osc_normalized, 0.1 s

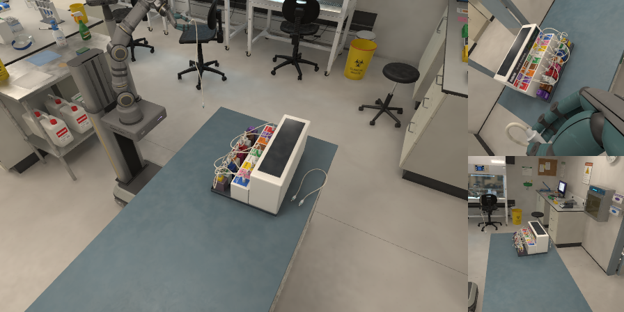R 366 284 1406, 71 64 -29, 37 -69 -62, 9, tips 13 28 104, 20 49 105, 6 49 105. Base. Camera 1276 -896 1977, -34 60 -72, 88 48 -1

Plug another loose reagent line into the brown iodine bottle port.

[0.000, 0.000, 0.000, 0.000, 0.000, 0.000, 1.00, 0.000, 0.000, 0.000, 0.000, 0.000, 0.000, 0.000, 0.000, 0.000, 0.000, 0.000, 0.000]
